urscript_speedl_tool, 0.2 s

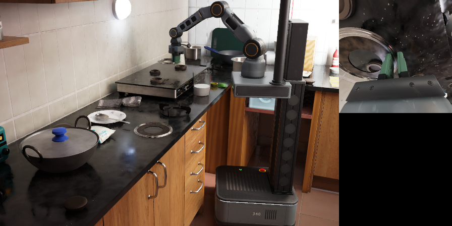R 42 496 2430, 0 100 0, 63 0 -77, 13. Base. Camera 672, 0 34 94, 100 0 0

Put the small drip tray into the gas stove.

speedl(in_tool([-0.197, -0.048, 0.038, -0.03, 0.04, -0.80]), a=5)
rq_move(255)
set_base([-0.001, 0.000, 0.00])
